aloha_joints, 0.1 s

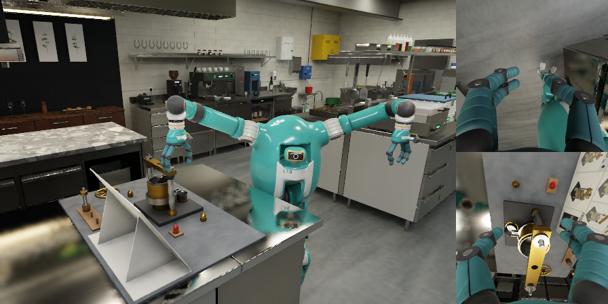R joints 124 93 -108 62 108 -103 37, 413 -585 257, 0 -1 -100, 69 -72 1, 95, tips 0 -58 145, 12 54 146, -12 55 147. L joints 128 99 -104 109 -65 96 -42, 364 385 217, -1 0 -100, 27 -96 0, 40, tips 0 29 145, 12 -28 146, -12 -28 146. Torso joints 486. Base. Camera 1547 -525 658, -95 12 -30, 12 99 0
[2.231, 1.723, -1.818, 1.904, -1.141, 1.667, -0.727, 0.32, 0.000, 0.029, 0.145, 0.012, -0.028, 0.146, -0.012, -0.028, 0.146, 2.159, 1.624, -1.891, 1.091, 1.892, -1.797, 0.651, 0.75, 0.000, -0.058, 0.145, 0.012, 0.054, 0.146, -0.012, 0.055, 0.147, 0.486, 0.000, 0.000, 0.000]

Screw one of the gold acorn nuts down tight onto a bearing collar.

[2.230, 1.723, -1.818, 1.904, -1.141, 1.667, -0.727, 0.32, 0.000, 0.029, 0.145, 0.012, -0.028, 0.146, -0.012, -0.028, 0.146, 2.166, 1.631, -1.903, 1.147, 1.912, -1.772, 0.437, 0.63, 0.000, -0.052, 0.145, 0.012, 0.041, 0.146, -0.012, 0.043, 0.147, 0.486, 0.000, 0.000, 0.000]
